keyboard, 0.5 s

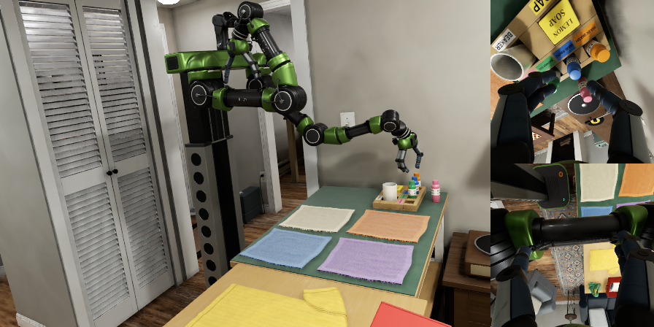R -14 -5 1493, 0 100 0, 84 0 -54, 126, tips 0 -75 146, 12 74 147, -12 74 147. L 684 467 1633, 10 99 -5, 95 -8 30, 46, tips 0 31 145, 12 -32 146, -12 -32 146. Base. Camera 1437, -3 22 98, 99 12 0

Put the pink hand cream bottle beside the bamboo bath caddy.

L> d23 r2 s23 k1 e9 l3 x10 thumb 0 -4 0 index 0 4 0 middle 0 3 0
